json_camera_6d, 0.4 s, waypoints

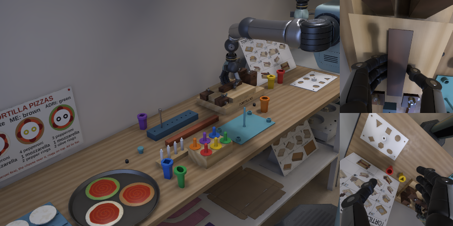R 730 -445 2054, 8 88 47, -14 48 -87, 90, tips 0 -54 145, 23 53 146, 0 53 146, -23 53 147. L 345 -163 2070, 6 87 49, 67 33 -67, 36, tips 0 28 145, 23 -25 146, 0 -25 146, -23 -25 146. Base. Camera 949, -8 -88 -47
{"right": {"position": [0.730, -0.445, 2.054], "rotation": [0.987, -0.001, -0.163, -0.143, 0.479, -0.866], "gripper": 0.090, "thumb": [0.000, -0.054, 0.145], "index": [0.023, 0.053, 0.146], "middle": [0.000, 0.053, 0.146], "ring": [-0.023, 0.053, 0.147]}, "left": {"position": [0.345, -0.163, 2.070], "rotation": [0.741, -0.365, 0.564, 0.669, 0.329, -0.666], "gripper": 0.036, "thumb": [0.000, 0.028, 0.145], "index": [0.023, -0.025, 0.146], "middle": [0.000, -0.025, 0.146], "ring": [-0.023, -0.025, 0.146]}, "base": [0.000, 0.000, 0.000]}

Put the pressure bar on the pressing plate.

{"right": {"position": [0.730, -0.445, 2.054], "rotation": [0.987, -0.002, -0.164, -0.143, 0.479, -0.866], "gripper": 0.090, "thumb": [0.000, -0.054, 0.145], "index": [0.023, 0.053, 0.146], "middle": [0.000, 0.054, 0.146], "ring": [-0.023, 0.052, 0.147]}, "left": {"position": [0.345, -0.162, 2.071], "rotation": [0.740, -0.367, 0.564, 0.670, 0.329, -0.665], "gripper": 0.045, "thumb": [0.000, 0.033, 0.145], "index": [0.023, -0.031, 0.146], "middle": [0.000, -0.031, 0.146], "ring": [-0.023, -0.032, 0.146]}, "base": [0.000, 0.000, 0.000]}
